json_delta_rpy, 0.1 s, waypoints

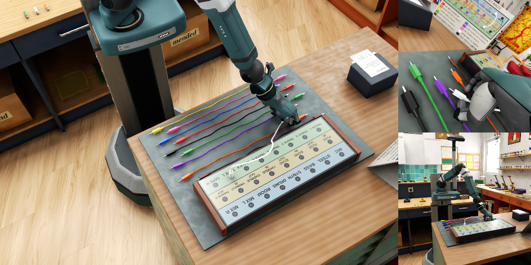R 542 375 11, -6 11 -99, 89 45 0, 12, tips 17 28 106, 17 66 108, 6 43 74. Base. Camera 1245 -135 1147, -56 16 -81, 38 92 -7

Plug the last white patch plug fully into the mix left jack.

{"arm": {"position": {"x": -0.3, "y": 0.5, "z": -6.4}, "thumb": {"thumb_x": 0.0, "thumb_y": -0.1, "thumb_z": 0.0}, "index": {"index_x": 0.0, "index_y": 0.3, "index_z": 0.1}}}
